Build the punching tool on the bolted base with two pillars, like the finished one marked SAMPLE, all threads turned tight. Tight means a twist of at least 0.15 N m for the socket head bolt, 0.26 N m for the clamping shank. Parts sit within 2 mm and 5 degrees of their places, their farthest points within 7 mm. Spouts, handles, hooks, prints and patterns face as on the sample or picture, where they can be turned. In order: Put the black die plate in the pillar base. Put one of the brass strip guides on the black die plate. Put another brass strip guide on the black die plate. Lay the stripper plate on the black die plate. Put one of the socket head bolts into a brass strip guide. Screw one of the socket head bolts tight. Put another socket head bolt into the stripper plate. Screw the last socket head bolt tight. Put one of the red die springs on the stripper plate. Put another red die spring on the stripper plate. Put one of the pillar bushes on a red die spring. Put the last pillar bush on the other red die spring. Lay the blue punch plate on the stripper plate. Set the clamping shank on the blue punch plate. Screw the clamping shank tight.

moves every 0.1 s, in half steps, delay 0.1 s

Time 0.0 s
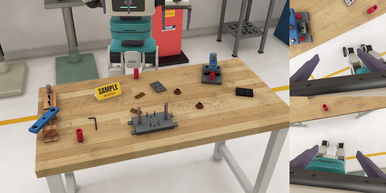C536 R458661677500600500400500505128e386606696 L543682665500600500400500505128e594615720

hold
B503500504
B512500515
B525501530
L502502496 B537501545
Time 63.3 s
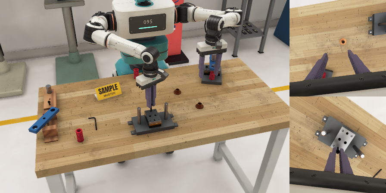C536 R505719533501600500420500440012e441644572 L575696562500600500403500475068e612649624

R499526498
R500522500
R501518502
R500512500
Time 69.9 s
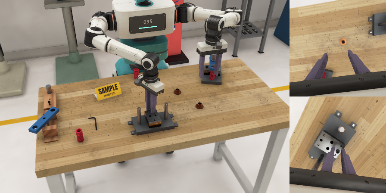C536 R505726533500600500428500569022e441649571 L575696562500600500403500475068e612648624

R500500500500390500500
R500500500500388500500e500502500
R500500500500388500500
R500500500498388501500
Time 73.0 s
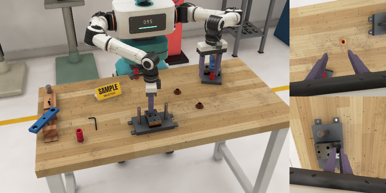C536 R505726533500600500508500600012e441647571 L575696562500600500403500475068e612649624

R500500500502612499500e505484504
R500500500502612499500
R500500500502612499500
R500500500500612500500
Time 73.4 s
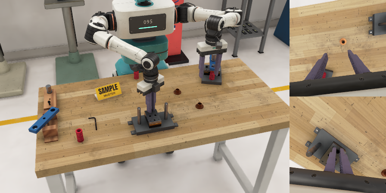C536 R505726533500600500580500561012e442644572 L575696562500600500403500475068e612649624

R500500500500610500500
R500500500502610499500
R500500500500612500500
R500500500500612500500
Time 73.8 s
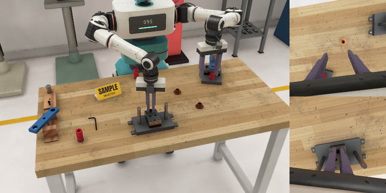C536 R505726533500600500598500482012e443642573 L575696562500600500403500475068e612649624

R500500500499612498500e506480506
R500500500499612498500
R500500500499612498500
R500500500500610500500
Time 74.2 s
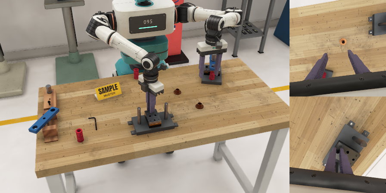C536 R505726533500600500561500421012e445639574 L575696562500600500403500475068e612648624

R500500500500610500500
R500500500499604498510
R500500500499566498509
R500500500500524500500
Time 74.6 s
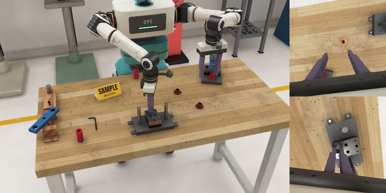C536 R505726533500600500478500402012e447636575 L575696562500600500403500475068e612649624

hold
hold
hold
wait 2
R500500500500454500500
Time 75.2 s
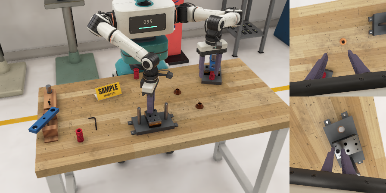C536 R505726533500600500474500404021e447635575 L575696562500600500403500475068e612649624

R500500500500406500500
R500500500500390500500e492512495
R500500500500390500500
R500500500500388500500
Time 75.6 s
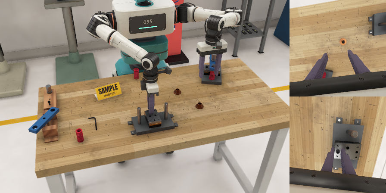C536 R505726533500600500528500404021e446637574 L575696562500600500403500475068e612649624

R500500500500388500500
R500500500500388500500
R500500500499388498500
R500502500499388498500
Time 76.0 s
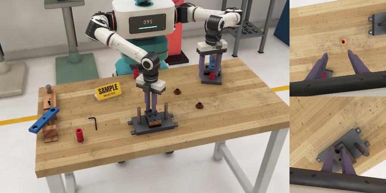C536 R505726533500600500590500456021e444641573 L575696562500600500403500475068e612649624

R500500500500388500500
R500500500500390500500e498510497
R500500500500390500500
R500500500498388501500
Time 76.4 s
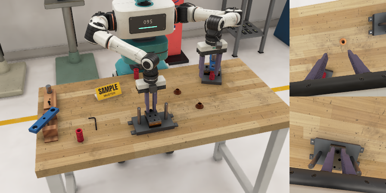C536 R505726533500600500593500537021e442644572 L575696562500600500403500475068e612649624

R500502500500388500500
R500500500500388500500
R500500500500388500500
R500500500500388500500e497506499
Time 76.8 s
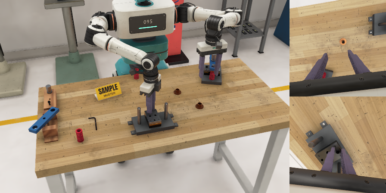C536 R505726533500600500534500594021e442647571 L575696562500600500403500475068e612649624

R500500500500390500500
R500500500500390500500
R500500500500388500500
R500500500500388500500
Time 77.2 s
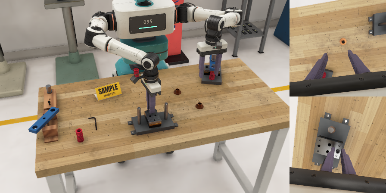C536 R505726533500600500453500588021e441649571 L575696562500600500403500475068e612649624

R500500500500388500500
R500500500500388500500
R500500500500390500500e500502500
R500500500500390500500
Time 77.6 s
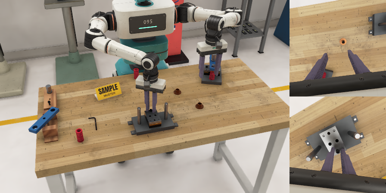C536 R505726533500600500403500524021e440651571 L575696562500600500403500475068e612649624

R502500499500388500500
R500502500500388500500
R500500500498396501500
R500500500498434501500
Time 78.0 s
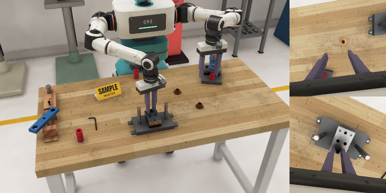C536 R505726533500600500412500453021e440652570 L575696562500600500403500475068e612649624

R501500502500476500500
hold
R500500500500500500479
hold
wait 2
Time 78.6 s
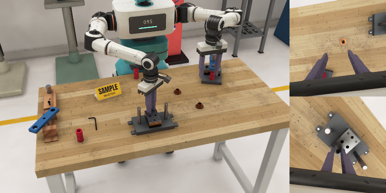C536 R505726533500600500437500422021e440653570 L575696562500600500403500475068e612649624

hold
hold
hold
hold
R500500500500548500500
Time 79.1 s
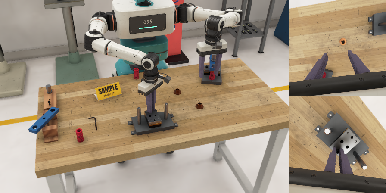C536 R505726533500600500437500423011e440653570 L575696562500600500403500475068e612649624

R500500500500594500500e501490502
R500500500500610500500
R500500500500610500500
R501500502500612500500
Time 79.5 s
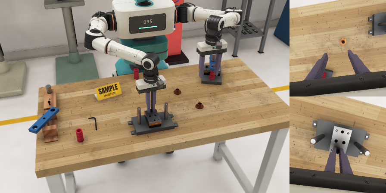C536 R505726533500600500403499477011e440652571 L575696562500600500403500475068e612648624

R501500502500612500500
R501500502502612499500e501490502
R501500502502612499500
R501500502500610500500
